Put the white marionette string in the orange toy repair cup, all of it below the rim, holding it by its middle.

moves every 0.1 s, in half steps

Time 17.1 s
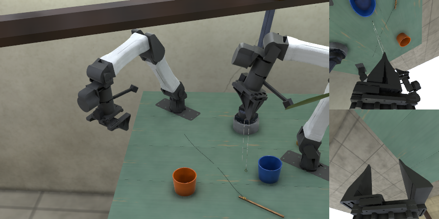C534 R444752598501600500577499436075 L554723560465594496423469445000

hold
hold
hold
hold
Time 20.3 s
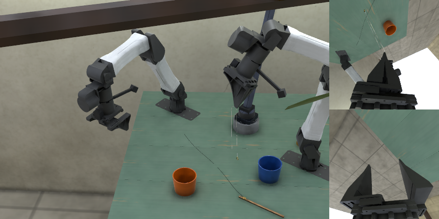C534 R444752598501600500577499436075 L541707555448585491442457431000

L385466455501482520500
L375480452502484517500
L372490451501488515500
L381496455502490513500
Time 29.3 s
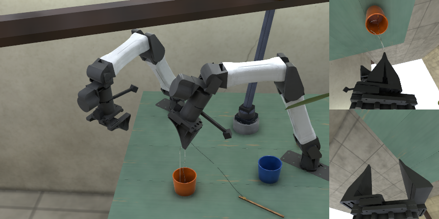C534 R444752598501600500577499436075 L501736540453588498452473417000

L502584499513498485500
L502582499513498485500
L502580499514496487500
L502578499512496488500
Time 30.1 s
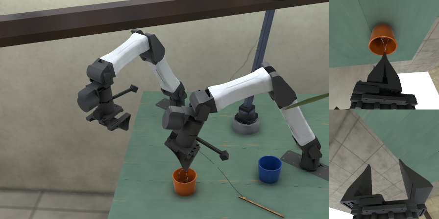C534 R444752598501600500577499436075 L502759540466594509450490414000

L504576498512498488500
L504570498510498489500
L504562498510498489500
L504544500
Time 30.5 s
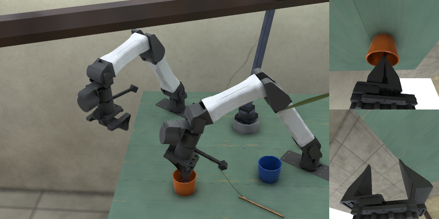C534 R444752598501600500577499436075 L502769540471595513451497413000

L502530499
hold
hold
hold
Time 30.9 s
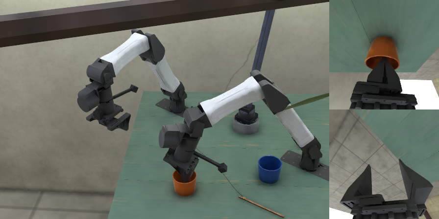C534 R444752598501600500577499436075 L502771540472595514451499413000

hold
hold
hold
hold
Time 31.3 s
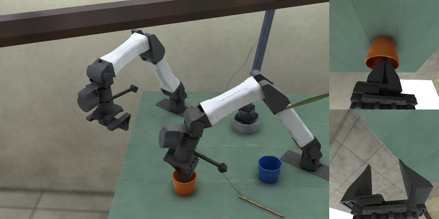C534 R444752598501600500577499436075 L502771540472595514451499413000

hold
hold
hold
hold
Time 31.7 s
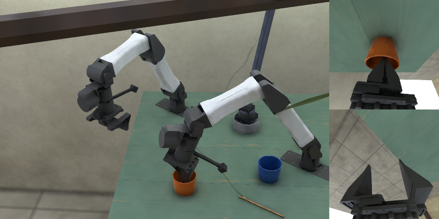C534 R444752598501600500577499436075 L502771540472595514451499413000

hold
hold
hold
hold
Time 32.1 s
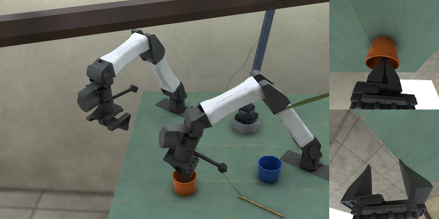C534 R444752598501600500577499436075 L502771540472595514451499413000

hold
hold
hold
hold
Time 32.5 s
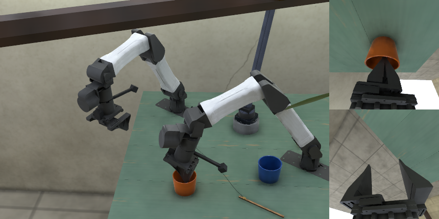C534 R444752598501600500577499436075 L502771540472595514451499413000

hold
hold
hold
hold
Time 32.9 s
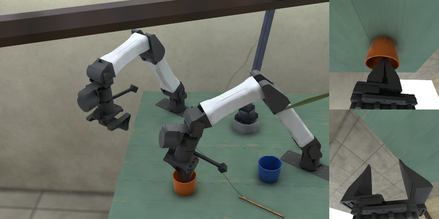C534 R444752598501600500577499436075 L502771540472595514451499413000

hold
hold
hold
hold
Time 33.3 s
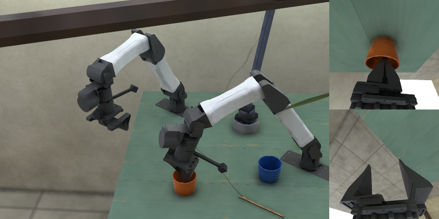C534 R444752598501600500577499436075 L502771540472595514451499413000

hold
hold
hold
hold
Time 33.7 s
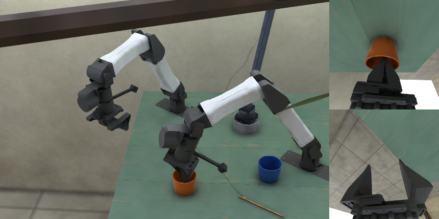C534 R444752598501600500577499436075 L502771540472595514451499413000

hold
hold
hold
hold
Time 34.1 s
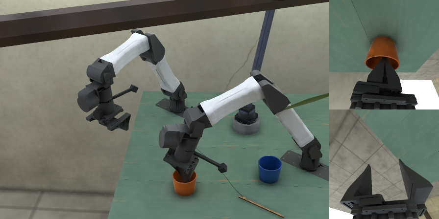C534 R444752598501600500577499436075 L502771540472595514451499413000

hold
hold
hold
hold
